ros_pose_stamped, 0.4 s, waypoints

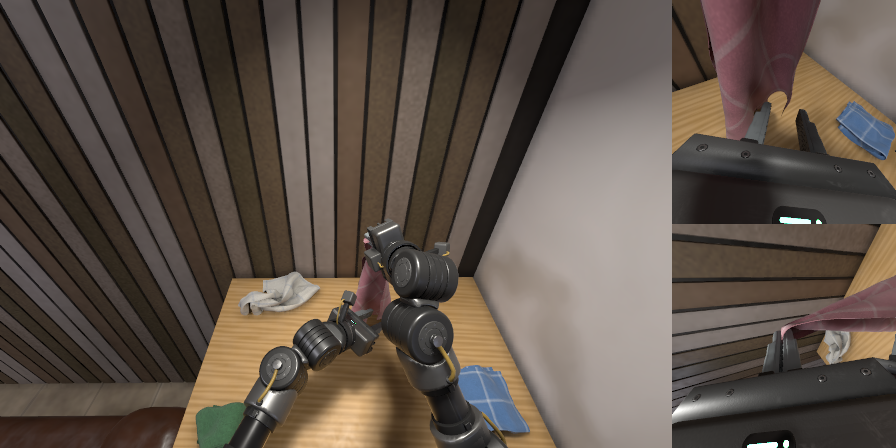R 618 -77 1194, 88 26 -40, -31 -33 -89, 2. L 571 -99 967, 59 -66 -47, -74 -67 0, 36. Base. Head 0 38. Camera 137 0 1610, 79 0 -62, 0 -100 0
right_pose: {position: {x: 0.6176, y: -0.0767, z: 1.1943}, orientation: {x: -0.724, y: 0.419, z: -0.376, w: 0.398}}
right_gripper: {position: 0.0018}
left_pose: {position: {x: 0.5706, y: -0.0988, z: 0.9671}, orientation: {x: 0.783, y: -0.349, z: 0.470, w: 0.209}}
left_gripper: {position: 0.0359}
base: {forward: 0.0000, left: 0.0000, turn_left: 0.000}
head: {pan: 0.000, tilt: 0.664}

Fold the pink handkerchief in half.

right_pose: {position: {x: 0.6175, y: -0.0765, z: 1.1944}, orientation: {x: -0.724, y: 0.420, z: -0.376, w: 0.398}}
right_gripper: {position: 0.0000}
left_pose: {position: {x: 0.5796, y: -0.1090, z: 0.9644}, orientation: {x: 0.784, y: -0.349, z: 0.470, w: 0.209}}
left_gripper: {position: 0.0329}
base: {forward: -0.0002, left: 0.0000, turn_left: 0.000}
